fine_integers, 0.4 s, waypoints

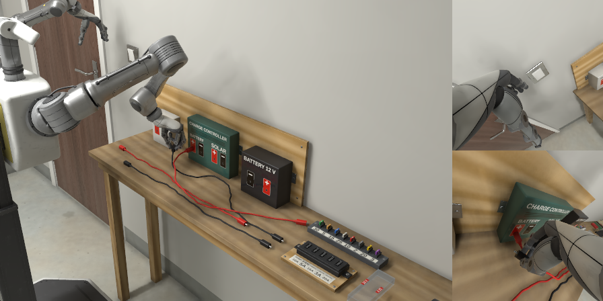R 561 -187 952, 5 3 -100, 67 -74 1, 9, tips 17 38 134, 25 63 136, 7 63 134, -11 46 60. L 552 353 1277, 0 0 -100, -100 0 0, 104, tips 9 10 133, 25 -112 135, 6 -113 135, -11 -113 131. Base. Camera -543 -1644 1859, 62 64 -45, 73 -69 1
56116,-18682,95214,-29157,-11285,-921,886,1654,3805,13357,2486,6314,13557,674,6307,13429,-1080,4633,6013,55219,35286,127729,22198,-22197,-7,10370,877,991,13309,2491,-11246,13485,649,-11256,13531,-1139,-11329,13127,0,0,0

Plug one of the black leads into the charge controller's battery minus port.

56126,-23832,94702,-30590,-6863,-795,0,1860,6432,12239,2262,4795,12950,560,5198,12875,-1076,4552,6074,55222,35273,127728,22198,-22195,-11,10370,877,991,13309,2492,-11246,13485,649,-11256,13531,-1139,-11329,13127,-13,-1,-1
